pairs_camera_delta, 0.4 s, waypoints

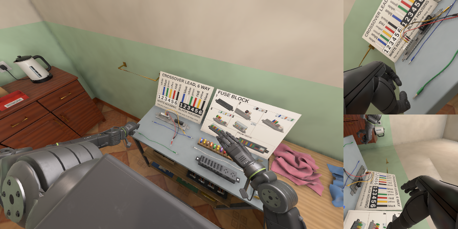R 234 130 486, 11 -18 98, -70 -71 -5, 81, tips 13 -10 103, 18 89 104, 3 90 105, -11 90 102, -24 88 86. L -236 106 752, -5 38 92, -52 78 -35, 6, tips 14 -26 90, 15 -53 92, 5 -36 63, -8 -34 55, -18 -33 50. Base. Head 29 50. Camera 700, 0 -64 -77

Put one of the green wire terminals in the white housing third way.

R: position x=+0 y=+0 z=-1 thumb thumb_x=+0 thumb_y=+0 thumb_z=+0 index index_x=+0 index_y=+0 index_z=+0 | L: position x=+12 y=+13 z=+21 rotation rx=-11.5 ry=+1.2 rz=-1.6 grip=-2 thumb thumb_x=+0 thumb_y=-2 thumb_z=+0 index index_x=+1 index_y=+3 index_z=-1 middle middle_x=+0 middle_y=+0 middle_z=+0 ring ring_x=+0 ring_y=+0 ring_z=+0 little little_x=+0 little_y=+0 little_z=+0 | base forward=+0 left=+0 turn_left=+0.0 | head pan=-0.1 tilt=+0.0
